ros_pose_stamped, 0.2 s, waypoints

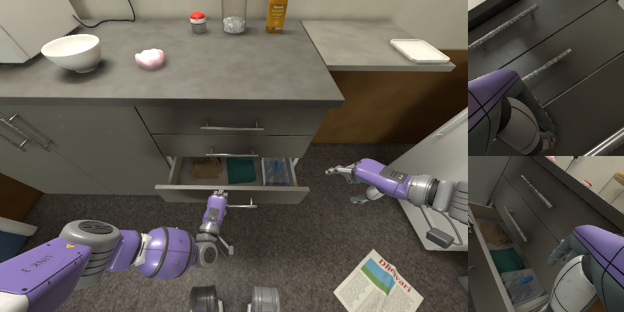R 394 -294 764, 23 19 -95, 73 62 30, 54, tips 15 -1 124, 15 94 125, 6 44 75, -10 40 66. L 452 35 553, 73 -15 -67, -65 13 -75, 0, tips 14 -38 123, 18 -49 125, 6 -44 68, -10 -42 60. Base. Head 0 54. Camera 187 0 1191, 58 0 -81, 0 -100 0
right_pose: {position: {x: 0.3939, y: -0.2938, z: 0.7636}, orientation: {x: 0.417, y: 0.896, z: 0.136, w: 0.065}}
right_gripper: {position: 0.0545}
right_thumb: {thumb_x: 0.0149, thumb_y: -0.0007, thumb_z: 0.1243}
right_index: {index_x: 0.0151, index_y: 0.0940, index_z: 0.1254}
right_middle: {middle_x: 0.0061, middle_y: 0.0437, middle_z: 0.0746}
right_ring: {ring_x: -0.0098, ring_y: 0.0403, ring_z: 0.0659}
left_pose: {position: {x: 0.4525, y: 0.0351, z: 0.5525}, orientation: {x: -0.578, y: 0.707, z: -0.316, w: 0.258}}
left_gripper: {position: 0.0000}
left_thumb: {thumb_x: 0.0137, thumb_y: -0.0383, thumb_z: 0.1228}
left_index: {index_x: 0.0181, index_y: -0.0491, index_z: 0.1246}
left_middle: {middle_x: 0.0063, middle_y: -0.0437, middle_z: 0.0677}
left_ring: {ring_x: -0.0101, ring_y: -0.0418, ring_z: 0.0601}
base: {forward: 0.0000, left: 0.0000, turn_left: 0.000}
head: {pan: -0.001, tilt: 0.950}

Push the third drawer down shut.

right_pose: {position: {x: 0.3940, y: -0.2938, z: 0.7637}, orientation: {x: 0.417, y: 0.896, z: 0.136, w: 0.065}}
right_gripper: {position: 0.0548}
right_thumb: {thumb_x: 0.0150, thumb_y: -0.0010, thumb_z: 0.1242}
right_index: {index_x: 0.0151, index_y: 0.0942, index_z: 0.1254}
right_middle: {middle_x: 0.0059, middle_y: 0.0436, middle_z: 0.0742}
right_ring: {ring_x: -0.0099, ring_y: 0.0405, ring_z: 0.0652}
left_pose: {position: {x: 0.4778, y: 0.0350, z: 0.5518}, orientation: {x: -0.575, y: 0.702, z: -0.327, w: 0.265}}
left_thumb: {thumb_x: 0.0146, thumb_y: -0.0414, thumb_z: 0.1215}
left_index: {index_x: 0.0178, index_y: -0.0507, index_z: 0.1249}
left_middle: {middle_x: 0.0063, middle_y: -0.0437, middle_z: 0.0678}
left_ring: {ring_x: -0.0101, ring_y: -0.0420, ring_z: 0.0595}
base: {forward: -0.0002, left: 0.0000, turn_left: 0.000}
head: {pan: -0.001, tilt: 0.949}
